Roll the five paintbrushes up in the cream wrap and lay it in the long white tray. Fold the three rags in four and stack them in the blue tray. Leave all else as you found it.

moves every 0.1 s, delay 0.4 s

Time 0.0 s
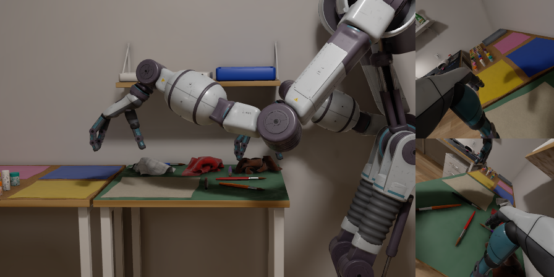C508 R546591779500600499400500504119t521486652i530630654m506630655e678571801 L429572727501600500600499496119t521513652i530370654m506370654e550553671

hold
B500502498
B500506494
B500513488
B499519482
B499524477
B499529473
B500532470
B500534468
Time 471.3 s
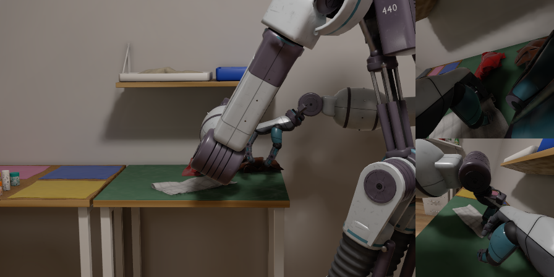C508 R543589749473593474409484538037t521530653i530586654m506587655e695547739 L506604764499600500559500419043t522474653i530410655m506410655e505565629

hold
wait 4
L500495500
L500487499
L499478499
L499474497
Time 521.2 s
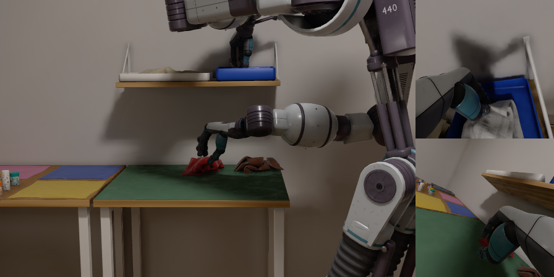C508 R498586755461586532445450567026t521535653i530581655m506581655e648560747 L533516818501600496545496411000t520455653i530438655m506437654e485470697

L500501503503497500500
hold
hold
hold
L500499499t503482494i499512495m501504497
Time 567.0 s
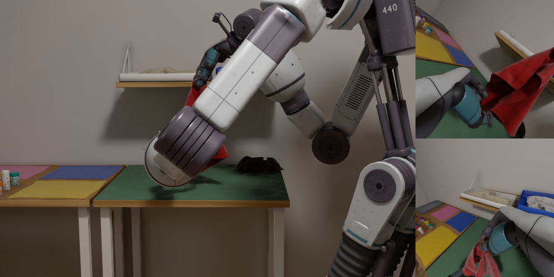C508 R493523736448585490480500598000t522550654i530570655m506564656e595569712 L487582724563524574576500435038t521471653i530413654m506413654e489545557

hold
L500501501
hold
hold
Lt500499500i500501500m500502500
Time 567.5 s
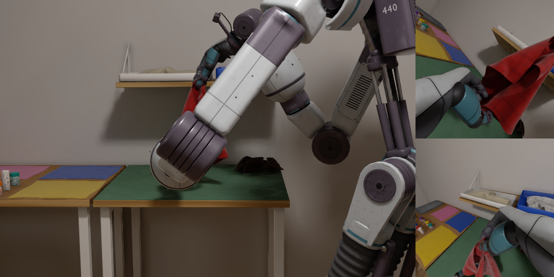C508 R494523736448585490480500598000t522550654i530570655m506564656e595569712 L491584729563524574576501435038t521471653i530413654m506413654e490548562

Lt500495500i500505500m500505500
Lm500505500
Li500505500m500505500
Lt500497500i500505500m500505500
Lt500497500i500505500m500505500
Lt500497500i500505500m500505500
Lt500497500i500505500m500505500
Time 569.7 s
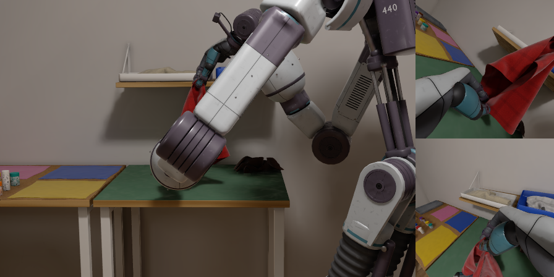C508 R493523736448585489480500598000t522550654i530570655m506564656e595569712 L491584729563524574576500435000t521454654i530436655m506437655e490548562

Lt502479493
Li499515494
hold
hold
hold
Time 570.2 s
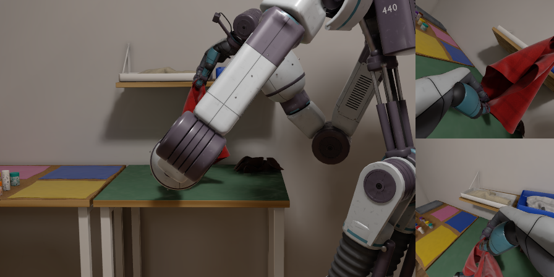C508 R493523736448585489480500598000t522550654i530570655m506564656e595569712 L491584729563524574576500435000t521453654i530437655m506439655e490548562

hold
hold
hold
hold
hold
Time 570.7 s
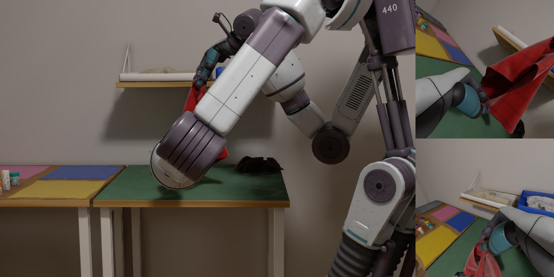C508 R493523736448585489480500598000t522550654i530570655m506564656e595570712 L491584729563524574576500435000t520452654i531438655m506439655e490548562

hold
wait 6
Le506505500
L500499500e511509499
Le513510500
Le515511500
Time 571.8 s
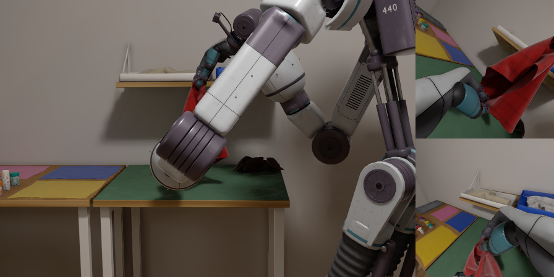C508 R493523736448585489480500598000t522550654i530570655m506564656e595569712 L491584729563524574576500435000t520452654i531438655m506439655e490548562

Le518513501
L501501500e522516502
Le527519503
R501501500 L498500499499500501500e519513502
R503503500 L491499497497501502500
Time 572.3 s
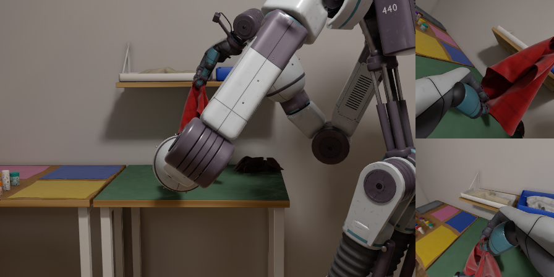C508 R493522736448585490480500598000t522550654i530570655m506564656e595569712 L491584729563524574576501435000t520452654i531438655m506439655e495552562

R504506499500499500500e512502505 L483495494495501505500
R506510499e520502515 L476494492493502507500
R508513499500499500500e525501522 L472492491491503508500
R509515499499498500500e527501524 L472490491489503508500
R509514499e527499524 L474487492489503509500
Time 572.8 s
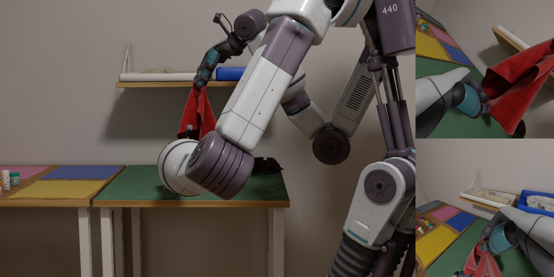C508 R494523736448585489480500598000t522550654i530570655m506564656e596570712 L489584729563527573576500435000t520452654i531438655m506439655e503557562

R509514499e527498524 L477487494489503510500
R509515499500498501500e527499519 L480486496489502510500
R509516499e526503507 L483486497489500509500
R508516498499499501500e523505498 L485484498489499509500
R508516498499499501500e522507489 L485481499489499510500
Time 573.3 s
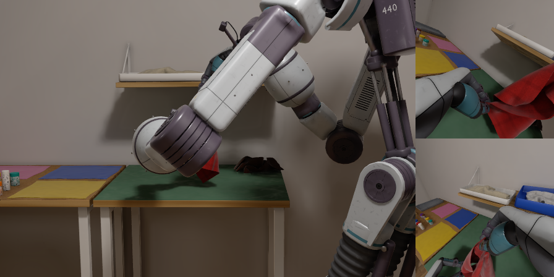C508 R498530735448585488478500597000t522550654i530570655m506564656e609570723 L475580724560548564573500431000t520452654i531438655m506439655e486543560

R508518499499499501500e523510482 L486481499489498510500
R508519499500499502500e524509485 L488478500489498509500
R508518499500499502500e525506491 L489477500489499509500
R508519499e525504493 L491476501489499510500
R507518499500499501500e524502494 L492473501489498510500
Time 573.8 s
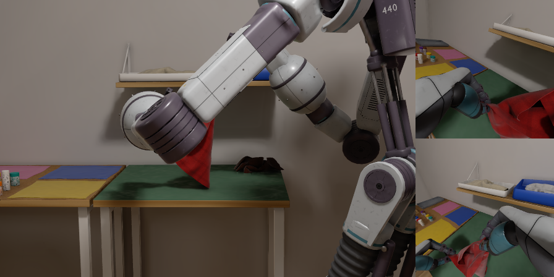C508 R503539734448584486475500597000t522550654i529570655m506564656e622572725 L465573722550570552573499431000t520452654i531438655m506439655e479537562

R507520499499499501500e525502494 L494474501490498509500
R506518499 L497477501491499508500
R505513499500500501500 L499482501493500506500
R503509499500499501500 L499488501495500504500
L499494501
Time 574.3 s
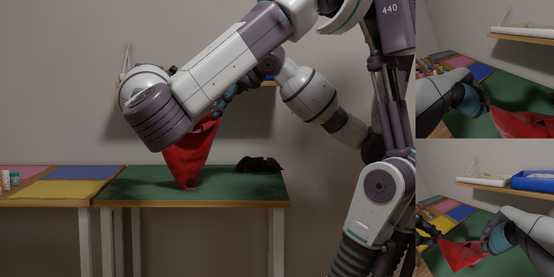C508 R507549733446583485474500596000t522550654i529570655m506564656e635575719 L458561722533586538575500434000t520452654i531438655m506439655e471532569

R500501500500500500500
R500500500
hold
hold
hold
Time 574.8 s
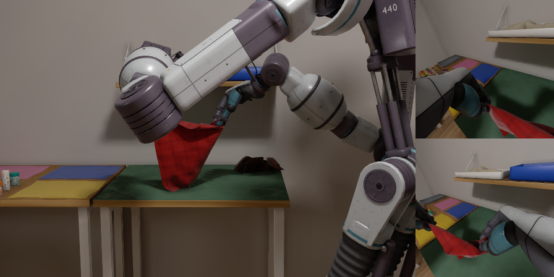C508 R509555733445582484472500596000t522550654i529570655m506564656e643575717 L456552722524593529576500435000t520452654i531438655m506439655e467529576

hold
hold
hold
hold
hold
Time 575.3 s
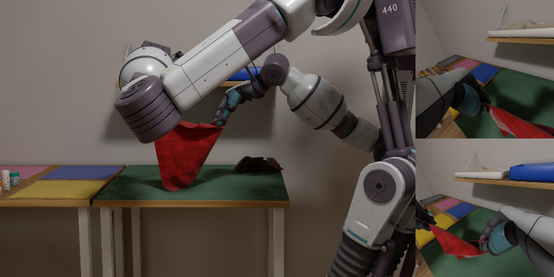C508 R509555733445582484473500596000t522550654i529570655m506564656e643575717 L456552722524593528576500435000t520452654i531438655m506439655e467529576

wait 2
R501499500
R502498500t501514495i500491496m500497497
R502498500t500498498i500503498m500510499
R502498500t499483500i500514500m500514500
R503498500t499480500i500515500m500520501
R503497500t499482501m500514500
R502497500t500492500
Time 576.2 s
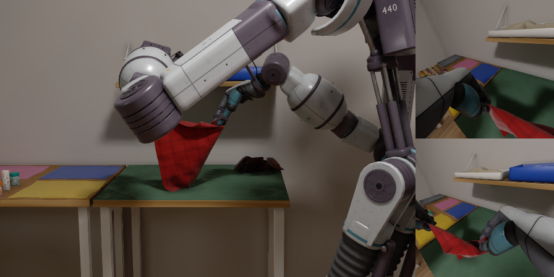C508 R509555733445582484473500596000t522550654i530571655m506564655e643575717 L456552722524593528576500435000t520452654i531438655m506439655e467529576

R501498500i500501500
R501499500
hold
hold
Rt500501500
